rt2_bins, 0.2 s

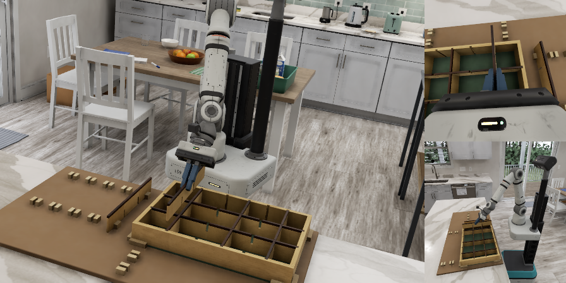R 517 202 152, 64 12 -75, 19 -98 1, 5. Base. Camera 1666 880 835, -82 -44 -38, -50 86 11

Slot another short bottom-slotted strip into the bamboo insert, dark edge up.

0 121 160 127 130 124 129 254 128 128 128
